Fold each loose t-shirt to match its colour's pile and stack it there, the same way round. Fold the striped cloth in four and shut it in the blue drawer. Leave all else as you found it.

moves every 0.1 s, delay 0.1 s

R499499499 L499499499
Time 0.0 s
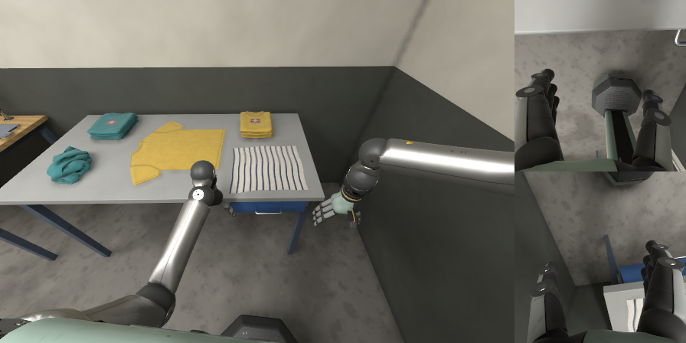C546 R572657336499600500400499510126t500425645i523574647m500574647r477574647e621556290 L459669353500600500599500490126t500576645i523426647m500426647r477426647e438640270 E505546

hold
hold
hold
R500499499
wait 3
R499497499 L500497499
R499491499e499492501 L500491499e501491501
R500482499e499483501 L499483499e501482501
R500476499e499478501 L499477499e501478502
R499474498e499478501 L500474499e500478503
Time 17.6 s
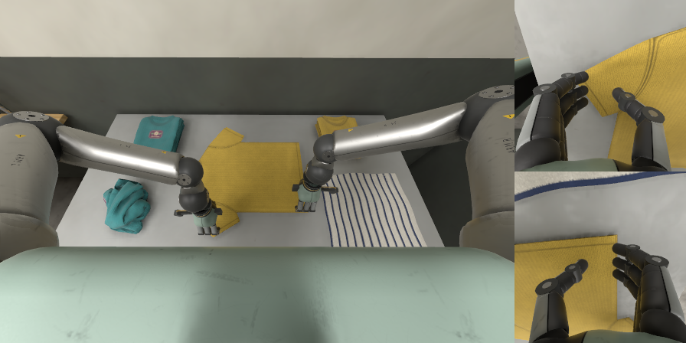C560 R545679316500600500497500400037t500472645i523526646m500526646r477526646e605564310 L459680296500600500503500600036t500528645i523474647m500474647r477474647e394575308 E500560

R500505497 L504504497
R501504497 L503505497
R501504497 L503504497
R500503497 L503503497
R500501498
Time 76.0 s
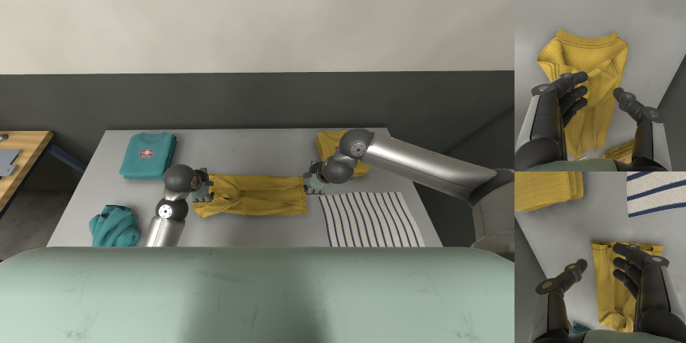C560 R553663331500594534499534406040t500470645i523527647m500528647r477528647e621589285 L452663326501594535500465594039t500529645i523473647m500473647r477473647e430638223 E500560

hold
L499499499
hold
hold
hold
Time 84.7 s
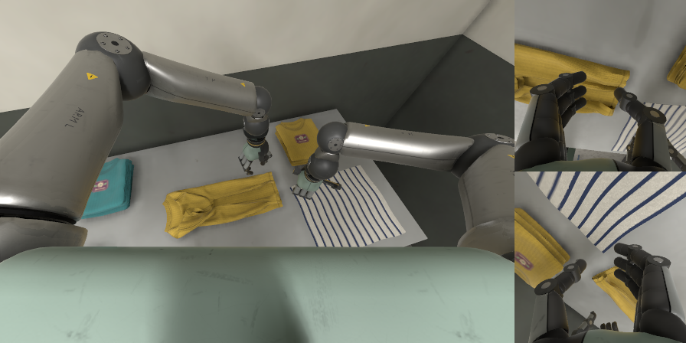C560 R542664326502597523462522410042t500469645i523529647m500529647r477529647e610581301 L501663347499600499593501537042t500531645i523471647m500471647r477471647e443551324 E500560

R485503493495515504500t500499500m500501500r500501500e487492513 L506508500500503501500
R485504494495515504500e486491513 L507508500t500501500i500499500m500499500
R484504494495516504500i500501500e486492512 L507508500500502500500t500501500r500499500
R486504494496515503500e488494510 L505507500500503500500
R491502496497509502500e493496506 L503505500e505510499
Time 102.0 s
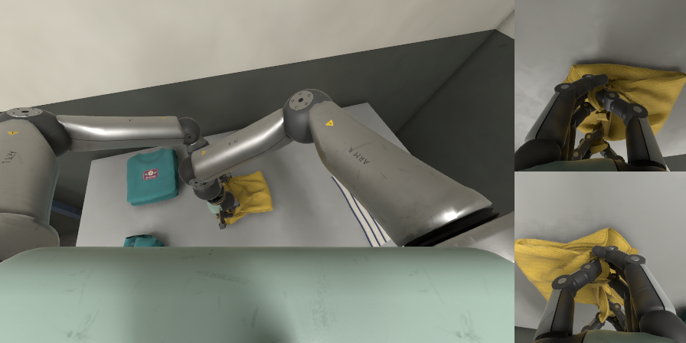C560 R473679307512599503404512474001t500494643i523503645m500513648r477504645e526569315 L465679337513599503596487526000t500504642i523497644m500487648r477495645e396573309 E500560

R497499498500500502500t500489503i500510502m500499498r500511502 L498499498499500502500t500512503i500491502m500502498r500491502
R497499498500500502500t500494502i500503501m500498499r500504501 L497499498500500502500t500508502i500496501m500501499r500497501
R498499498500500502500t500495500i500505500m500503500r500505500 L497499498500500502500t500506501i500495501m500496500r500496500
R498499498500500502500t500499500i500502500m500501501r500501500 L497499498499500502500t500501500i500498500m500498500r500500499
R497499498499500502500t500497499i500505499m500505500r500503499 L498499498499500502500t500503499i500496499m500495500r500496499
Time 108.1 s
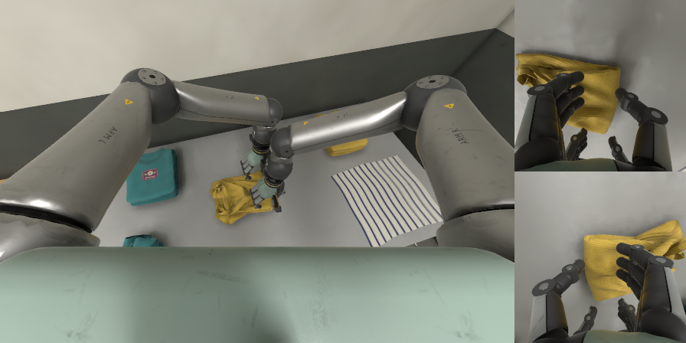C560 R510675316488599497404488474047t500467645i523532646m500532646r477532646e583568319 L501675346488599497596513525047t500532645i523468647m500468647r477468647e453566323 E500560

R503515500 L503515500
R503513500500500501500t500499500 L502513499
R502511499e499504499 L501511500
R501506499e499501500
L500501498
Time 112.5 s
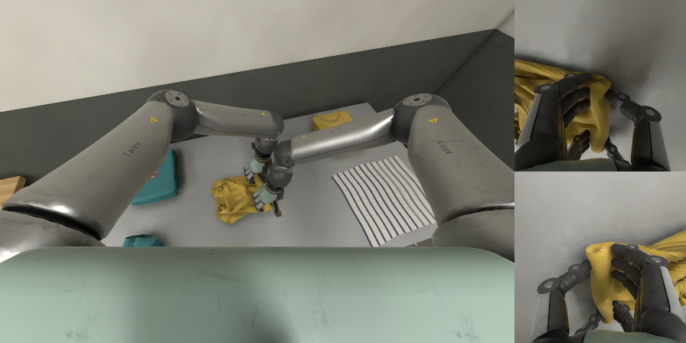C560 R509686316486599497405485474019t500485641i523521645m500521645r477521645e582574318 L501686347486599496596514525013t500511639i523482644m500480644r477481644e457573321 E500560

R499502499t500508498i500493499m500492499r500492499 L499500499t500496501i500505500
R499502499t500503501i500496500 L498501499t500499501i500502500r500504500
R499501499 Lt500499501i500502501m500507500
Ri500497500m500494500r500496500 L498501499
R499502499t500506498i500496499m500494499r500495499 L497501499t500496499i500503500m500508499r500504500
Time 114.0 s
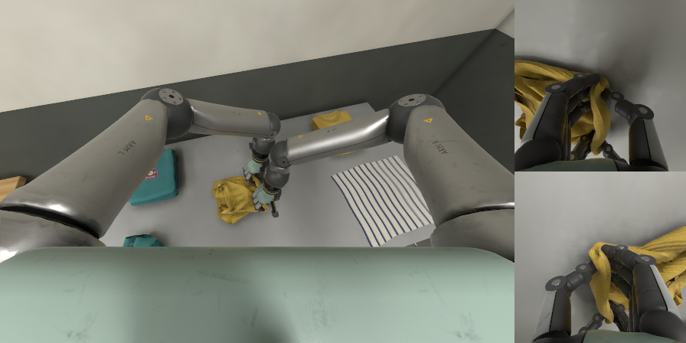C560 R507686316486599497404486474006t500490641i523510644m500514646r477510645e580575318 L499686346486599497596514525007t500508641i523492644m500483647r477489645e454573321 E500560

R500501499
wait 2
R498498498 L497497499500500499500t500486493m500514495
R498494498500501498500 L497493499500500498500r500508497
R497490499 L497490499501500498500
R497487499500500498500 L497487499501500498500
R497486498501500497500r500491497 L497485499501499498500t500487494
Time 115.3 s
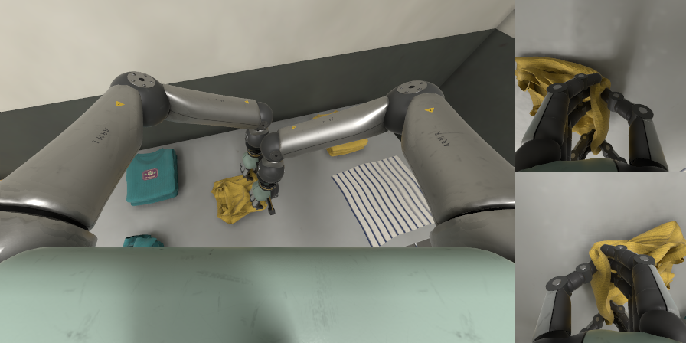C560 R505675315492600498404492474006t500490642i523509645m500514646r477510645e575568321 L497675346493600498596507526007t500508642i523492644m500483647r477490645e443564324 E500560

R499488499501500498500 L499488499
R498491499500500498500t500514493 L498490498500500499500
R499494499i500494498r500492497 L499494499t500489495m500513496
Rt500513494m500488496 Li500503499r500506498
Rr500493497 Lt500490496
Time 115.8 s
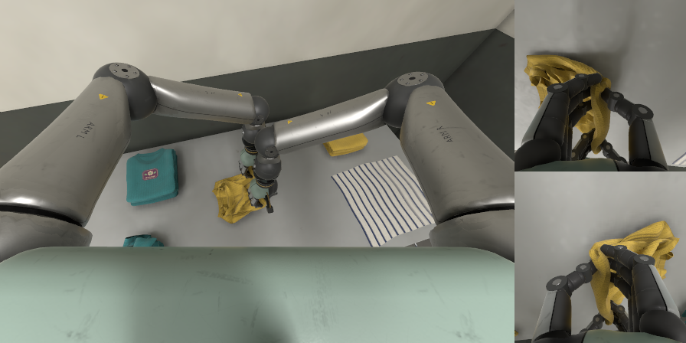C560 R505670315495600498403495474006t500490642i523509645m500514647r477510645e573565321 L496670346495600499597505526007t500509642i523493644m500484647r477490645e440562324 E500560

Lm500512496
Rt500513494
Ri500495498m500489496 Lt500490496
Rt500512495 Lt500491496r500505498
Rr500493498 Li500502499m500511496
R498496498r500494498 L499496498500500499500t500492496
R496491498501500499500e492492502 L497490498501499498500t500492497i500502500
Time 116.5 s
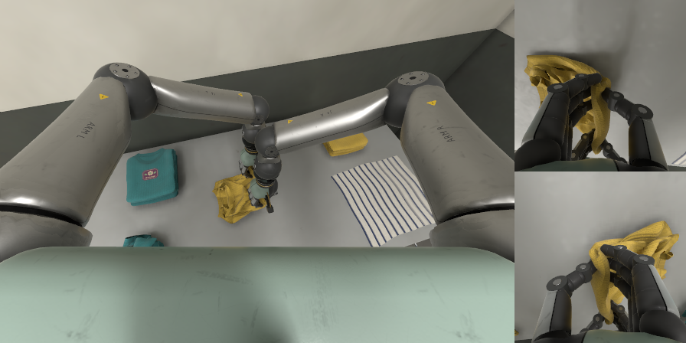C560 R504670314495600498403495474006t500490643i523509645m500514647r477510646e573565321 L496670345495600498597505525007t500509643i523493645m500484647r477490646e439562324 E500560

R495486498501500497500t500511495 L495484498501499497500
R494483497501500497500 L494482497501500497500t500493497
R493481497501500497500m500490497 L493480497501500497500m500510497
R493479497501500496500t500510496i500496499 L493479497501500497500t500493497i500502499r500504499
R491478498502500496500e481482502 L492478497501500496500
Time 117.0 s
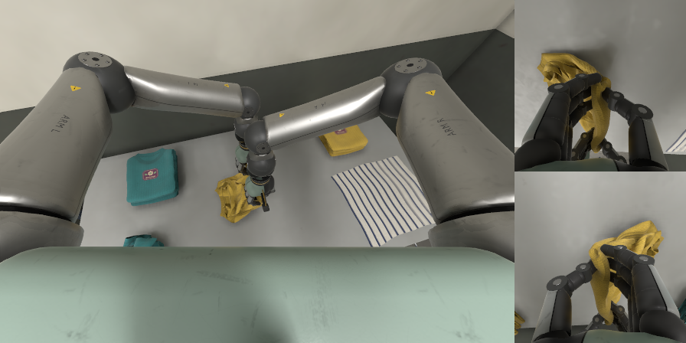C560 R501661314501600500403501474007t500490643i523509645m500514647r477510646e566558323 L493661344501600501597499526007t500509643i523493645m500484648r477490646e430556323 E500560

R490477497502500496500e478474502 L491477497501500496500
R489476497501500496500e475468500 L490476497501500496500t500494498
R489475496501499495500t500510496e474466498 L488475496501499495500i500501500
R487473498501498496500m500491497r500495498e473462495 L486473497501498495500m500509497
R485473497501497495500t500509496e470462492 L484474496501497496500t500494498
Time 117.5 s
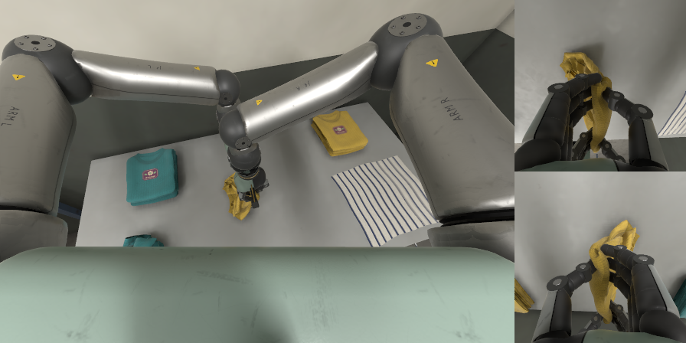C560 R496648313509600503404509473007t500489643i523510646m500513647r477509646e552541322 L487647343510599503596490527008t500510643i523492646m500485648r477490646e415549320 E500560

R484471497502497495500e467463488 L483473497501497496500
R484472497502497495500e470465486 L482473496501497495500r500503499
R486473498501497495500e475472486 L483474496502497495500t500495498
R490475498501497495500t500508497i500497499 L485476497502497495500
R495477499502496495500e484482489 L489478498501495495500i500500499m500508498
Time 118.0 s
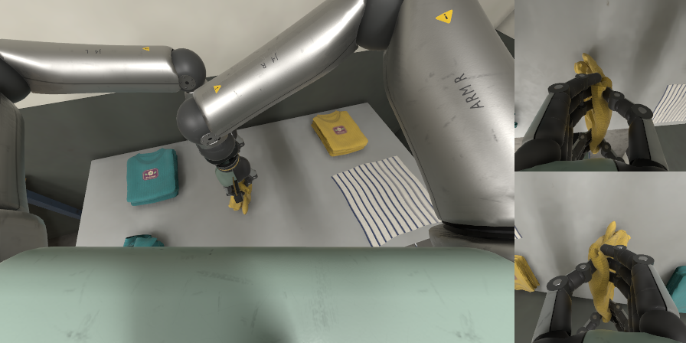C560 R488633312518598506407519468007t500489644i523509646m500513647r477509646e538524316 L478633342519598507593480532008t500510644i523492646m500485648r477490646e399543312 E500560

R498480501503494495500e483476485 L491480499502493495500
R500482502503492495500r500496499e484476484 L492482499502493495500t500496499
R501483502503492495500m500492498e488482487 L493483499502493496500r500503499
R501484503503492495500t500508497e491486489 L493484499503492496500i500501500
R501486504502493495500 L494485500503492495500t500495498
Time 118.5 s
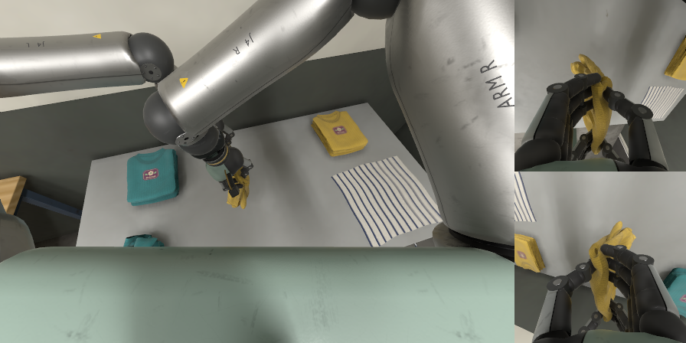C560 R488624314526595515415530457007t500488644i523509646m500513647r477509646e530513308 L473624343526596514585470543008t500511644i523492645m500485648r477490646e388541305 E500560

R501487505502493496500m500493497 L495487501502493495500
R502488505502493496500t500507497 L496488501502494496500
R503490504502494496500 L497490501502494497500t500496498r500502499
R504492504503495497500i500498500m500494498r500497499 L498491501502494497500
R504493504502495497500 L499492501502495497500
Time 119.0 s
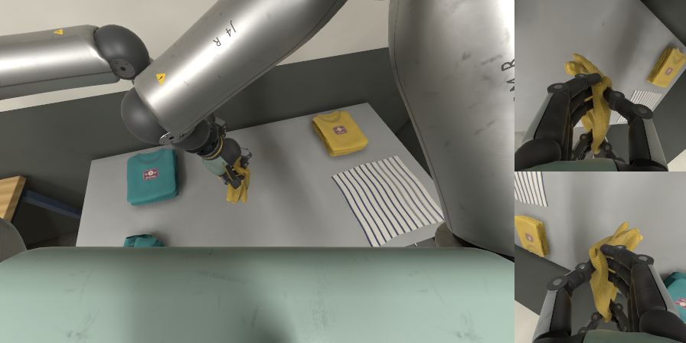C560 R488618317531593522423538448007t500488644i523509646m500512647r477509646e527509304 L471618344531593521577462552008t500511644i523492645m500486648r477490646e382541299 E500560

R504494504502495497500i500498499 L500493501502495497500
R503496503t500506498 L500495501501496498500t500495498r500503499
R502498500501499499500
hold
hold
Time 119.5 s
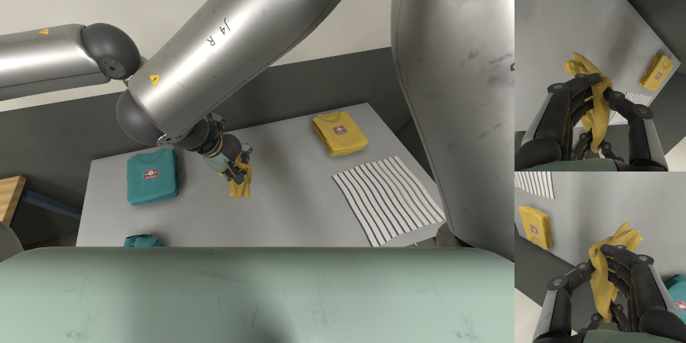C560 R489616319533591525427541446007t500488644i523509646m500513647r477509646e526507303 L470616345533591524573459555008t500511644i523492645m500486648r477490646e380542298 E500560

hold
R501499499
R502499499 L502499498
L503499498
Rt500506498
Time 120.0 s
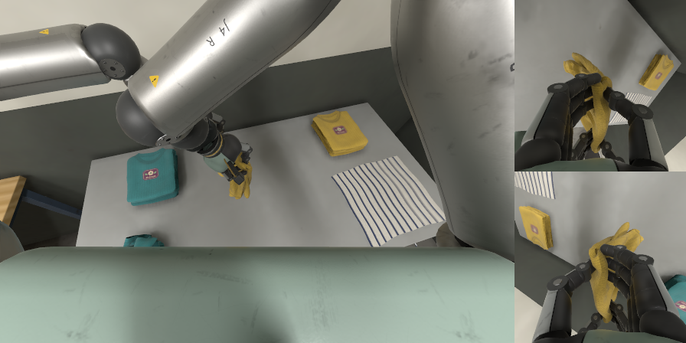C560 R490616319533591525427541446007t500488644i523509646m500513647r477509646e526507303 L471616344533591524573459555008t500511644i523492645m500486648r477490646e380541298 E500560

hold
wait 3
Ri500499500
Rt500505498
R503499499500498500500 L501498499501499499500
R506497502501495500500r500498499 L502497500501497498500
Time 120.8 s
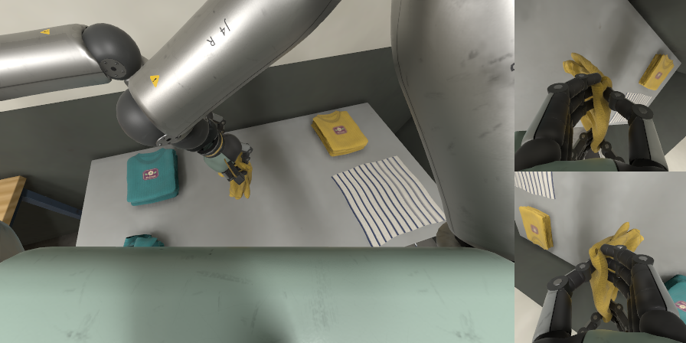C560 R490616319533591525427541445007t500488645i523510646m500513647r477509646e526507303 L471616344533591525572459555008t500511644i523492645m500486648r477490646e380542298 E500560

R509496505503493499500t500507497i500497499r500497499 L503496501502494498500t500493497i500501500m500508497r500504499
R512495507504492499500t500508497m500493498r500496499 L505495502502492497500t500492497i500502500
R514495509504490499500t500512495i500495498m500491497r500494498 L506495502502492496500t500488495i500504499m500511496r500506498
R515495511504489498500t500519490i500491496m500487495r500490496 L506494503503491496500t500481490i500508496m500515494r500510495
R515494512505488498500t500522488i500489495m500485494r500488495 L507494504503490496500t500479489i500509496m500516493r500512495
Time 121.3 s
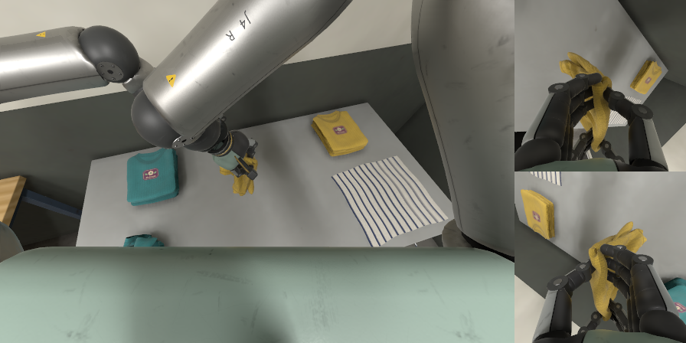C560 R495615324530589535437546437006t500489644i523509646m500513647r477508646e531503302 L473614346535588532563453562007t500510644i523494645m500486648r477491646e379542297 E500560

R516494514505488498500 L509494505503489495500
R519495515505487498500m500484494e514490498 L510495506503488495500e505498505
R521495517506486498500 L511495507503488495500m500517493
R521494518506486498500 L512494507503488496500t500480489
R522494520506486499500i500497499 L513495508504488497500
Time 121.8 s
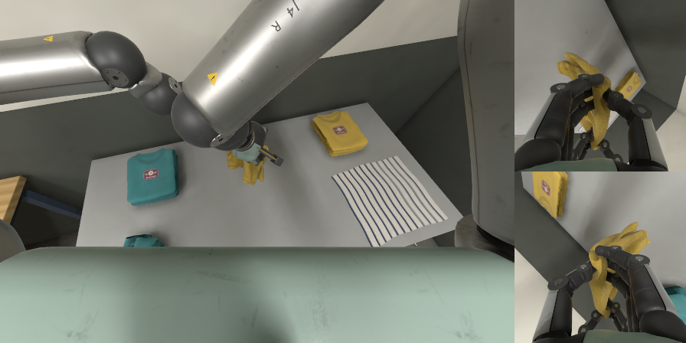C560 R504612333523584550456554429006t500490644i523501643m500513647r477507646e540498301 L477612350534583544543445571006t500509644i523497644m500485648r477493646e383542301 E500560

R523495522506485499500 L515495509505488497500
R524496523505485499500 L516496510505487497500
R524496523505486500500i500497499 L518496510505487498500t500480489
R523496524505486500500t500521489e540500502 L518496510505488499500
R523496524505487500500e545505504 L519495511505488498500
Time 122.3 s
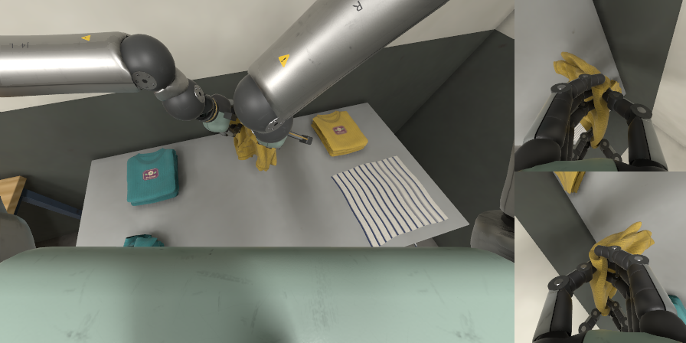C560 R516610346508578562477562425005t500490644i523501643m500513647r477507646e559496302 L485610356526577558523437574006t500509643i523498643m500485648r477493646e396539310 E500560

R522496523505488500500e556517509 L518496510504489498500
R521497522505488500500m500483493e564527510 L518497510504490498500e534491515
R520498522505489500500e563530505 L518497510504490498500e535485512
R519498521504490500500e558530500 L516497509504491499500e534481508
R517498518503491500500e552531496 L514497508503492499500e532481506
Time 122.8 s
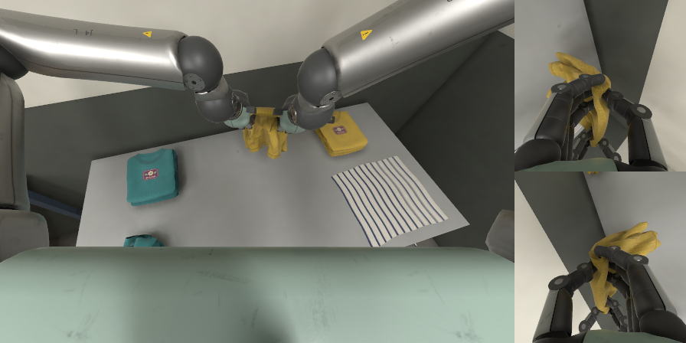C560 R526608359494573568494568427005t500491644i523500643m500514648r477507646e590509304 L494608363517572568506431572006t500509643i523498643m500485648r477493646e414532317 E500560

R512498514503493500500e540526495 L510498506502494499500e525485503
R505498506e520515497 L504499502
R500498501m500482493
hold
Lr500510495
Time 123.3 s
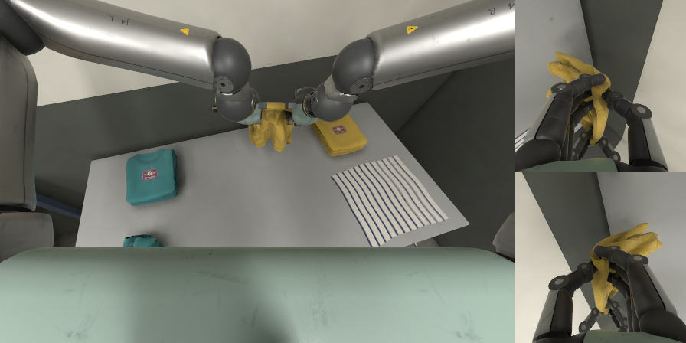C560 R530608365488571570500570429005t500491644i523500643m500514648r477507646e600515303 L498608365513570570501429570006t500509643i523498643m500485648r477493646e421528318 E500560

Rr500489495
hold
L500499498
hold
L498499499
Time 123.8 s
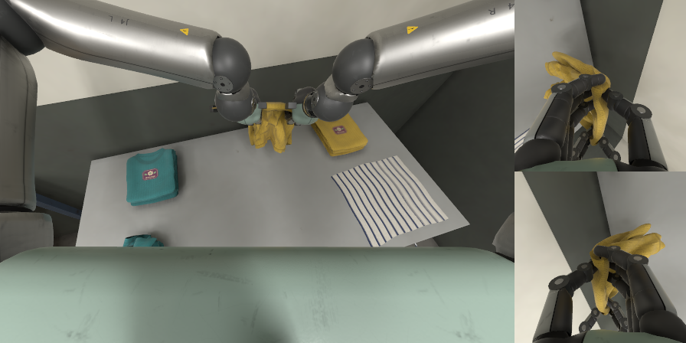C560 R530608365488571570500570429005t500491644i523500643m500514648r477507646e600515303 L498608365513570570501429571006t500509643i523498643m500485648r477493646e421528318 E500560

L498499499
hold
hold
hold
hold
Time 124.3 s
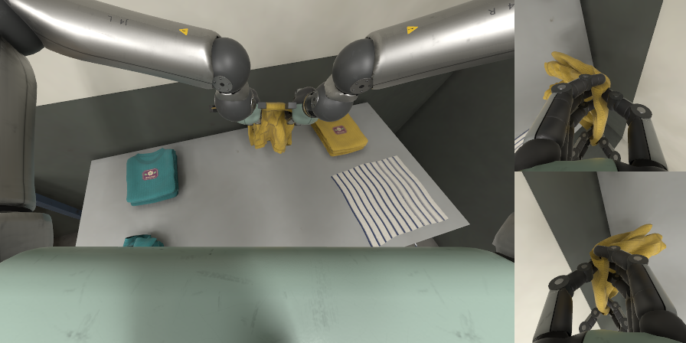C560 R530608365488571570500570429005t500491644i523500643m500514648r477507646e600515303 L497608365513570570501429571006t500509643i523498643m500485648r477493646e421528318 E500560

hold
B500499501
B500495502
B500488504
B500480506
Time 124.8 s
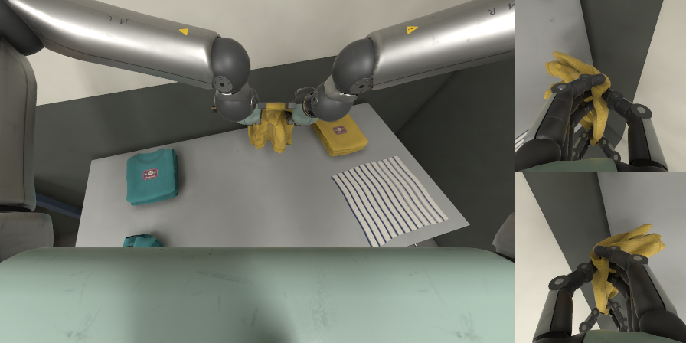C560 R530608365488571570500570429005t500491644i523500643m500514648r477507646e602515303 L498608365513570570501429571006t500509643i523498643m500485648r477493646e422528318 E500560

B500472508
B500465510
B500460512
B500454513
B500449515
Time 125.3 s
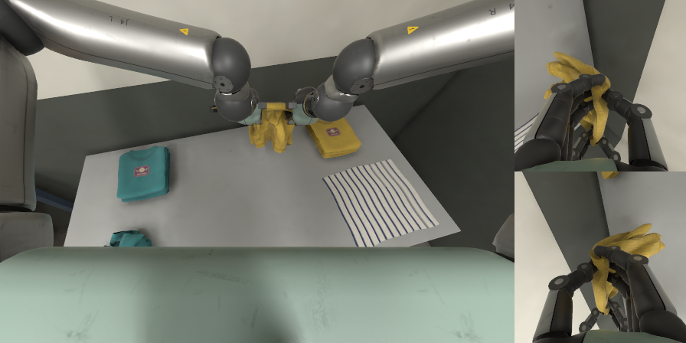C560 R530608365488571570500570429005t500491644i523500643m500514648r477507646e603515303 L498608365513570570501429571006t500509643i523498643m500485648r477493646e423528318 E500560

B501445517
B501441518
B501436519
B500435519
B500433520
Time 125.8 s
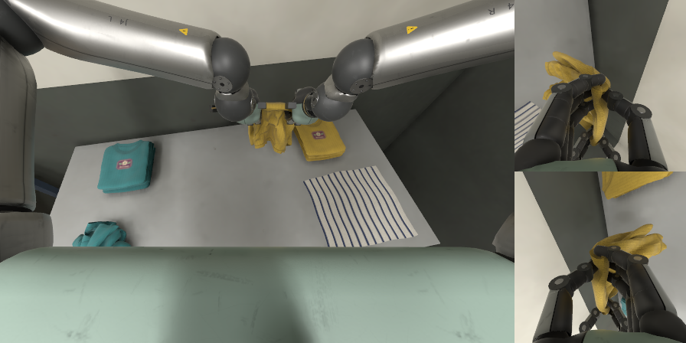C560 R530608365488571570500570429005t500491644i523500643m500514648r477507646e604515304 L498608365513570570501429571006t500509643i523498643m500485648r477493646e424528318 E500560

B501433520
B501433520
B501433520
B501435519
B501437519
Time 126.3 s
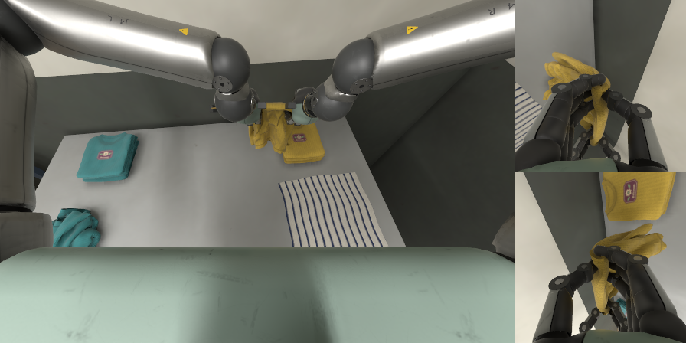C560 R530608365488571570500570429005t500491644i523500643m500514648r477507646e603515304 L497608365513570570501429570006t500509643i523498643m500485648r477493646e424528318 E500560

B500441518
Ri500497499 B500444517
B500449515
Lm500518493 B501455513
B501460512
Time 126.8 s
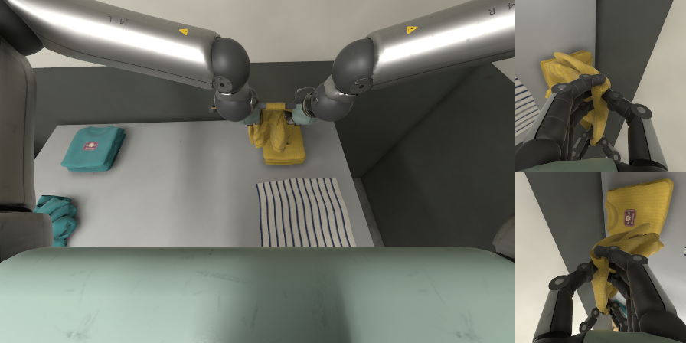C560 R530608365488571570500570429005t500491644i523500643m500514648r477507646e601515304 L497608365513570570501429570006t500509643i523498643m500485648r477493646e422528318 E500560

Rt500520489 B500467510
B500474508
B500481506
B500488503
hold
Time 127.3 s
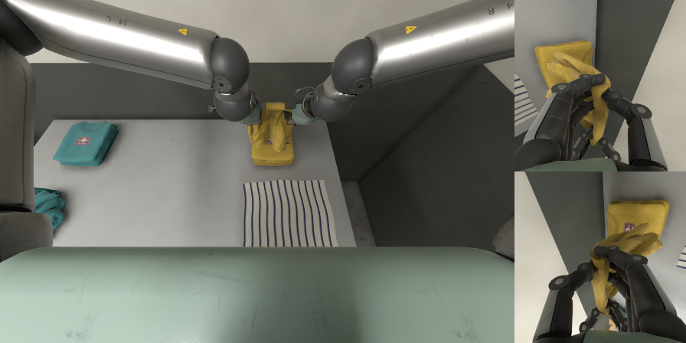C560 R529608365488571570500570429005t500491643i523500643m500514648r477507646e599515303 L497608365513570570501429571006t500508643i523498643m500485648r477493646e420528318 E500560

hold
hold
hold
hold
hold
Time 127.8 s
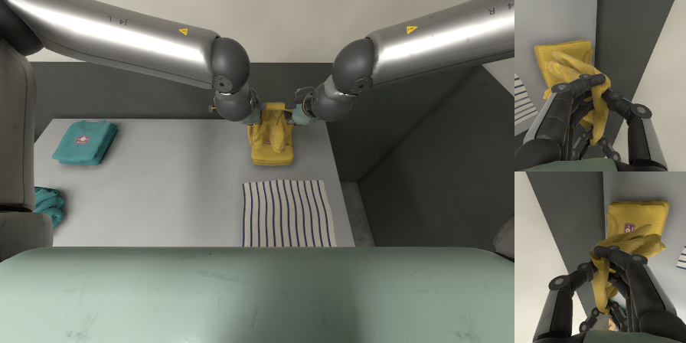C560 R530608365488571570500570429005t500491643i523500643m500514648r477507646e601515303 L498608365513570570501429571006t500508643i523498643m500485648r477493646e421528318 E500560

hold
hold
hold
hold
hold
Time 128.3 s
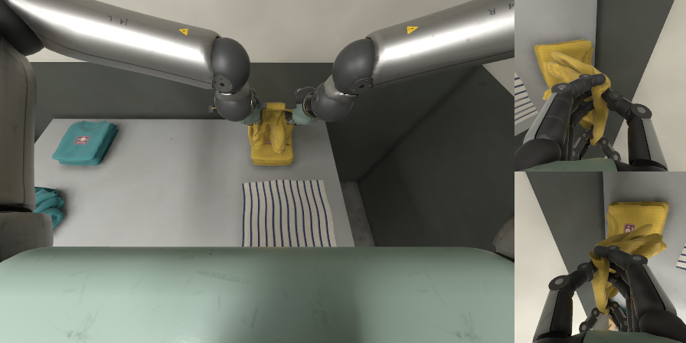C560 R530608365488571570500570429005t500491643i523500643m500514648r477507646e600515303 L497608365513570570501429571006t500508643i523498643m500485648r477493646e421528318 E500560

hold
hold
hold
hold
hold
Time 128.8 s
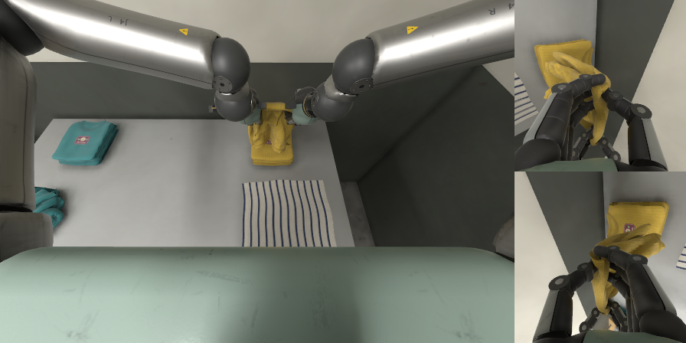C560 R530608365488571570500570429005t500491643i523500643m500514648r477507646e600515303 L497608365513570570501429571006t500508643i523498643m500485648r477493646e421528318 E500560

hold
hold
hold
hold
hold
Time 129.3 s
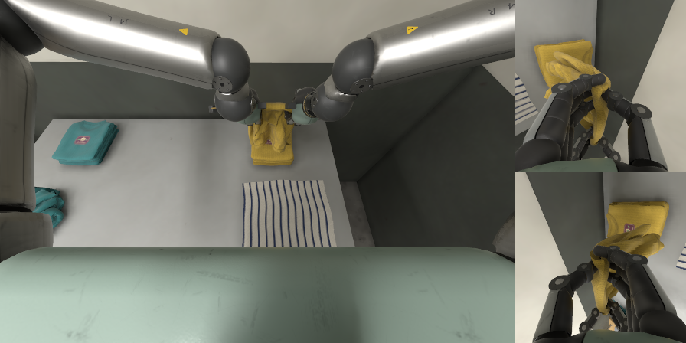C560 R530608365488571570500570429005t500491643i523500643m500514648r477507646e600515303 L497608365513570570501429571006t500508643i523498643m500485648r477493646e421528318 E500560

hold
hold
R500499503 L500499503
R501499508 L500499508
R501499510 L500500510501500500500
